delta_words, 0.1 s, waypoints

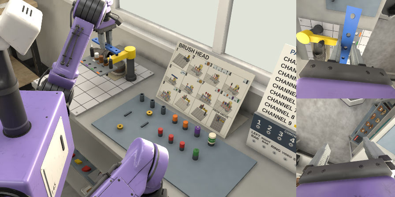R -5 668 403, 0 100 0, 3 0 100, 94. L -186 693 1295, 0 100 -1, -72 0 -69, 28. Base. Camera 1001, 0 61 79, 100 0 0

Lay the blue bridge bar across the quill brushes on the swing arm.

R up 1 L left 32 down 25 away 41 tipaway 1 cw 1 close 28 B500500500
